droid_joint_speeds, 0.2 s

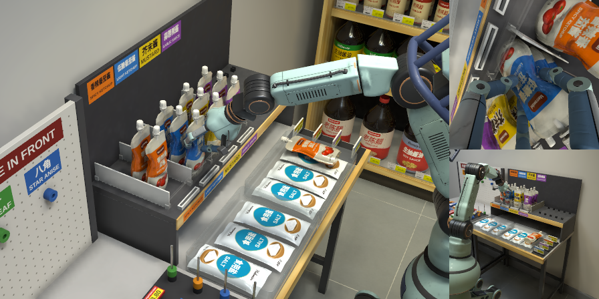R joints -19 12 85 -26 37 34, 623 151 272, 62 -1 -79, 79 -1 62, 40, tips 0 -19 146, 32 15 147, -28 12 148. Torso joints 118. Base. Camera 9 1290 1214, 34 -72 -60, -89 -46 4

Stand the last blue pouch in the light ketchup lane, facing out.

[0.01, 0.02, 0.06, -0.03, -0.07, 0.04, 0.82, 0.000, 0.000, 0.000, 0.000, 0.000, 0.000, 0.000, 0.000, 0.000, 0.000, 0.000, 0.000, 0.00]
